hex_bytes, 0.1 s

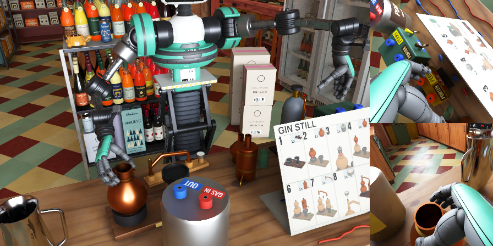R -217 602 824, 65 69 -32, -45 0 -90, 75, tips 15 2 124, 21 92 126, 4 92 125, -12 92 121, -28 93 107. L 502 425 1027, -48 87 -10, -82 -49 -29, 96, tips 15 12 123, 21 -106 124, 4 -106 125, -13 -107 122, -28 -104 102. Base. Camera 811, -1 46 89, 100 3 0

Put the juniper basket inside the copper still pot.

8087F57928017F280137D800800800800800800800800800800800800800800800800800800800800800000800800800800800800800800800800800800800800800800800800
